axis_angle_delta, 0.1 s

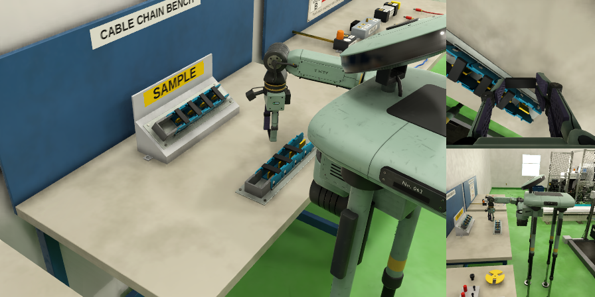R 600 -183 84, 0 0 -100, 75 -66 0, 57. Base. Camera -277 866 930, 60 -57 -56, -69 -72 0

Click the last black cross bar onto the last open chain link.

position: -1.6 -2.1 0.3; rotation: 0.00 0.05 1.00 13.5; gripper: 4.5
base: 0.0 0.0 0.0
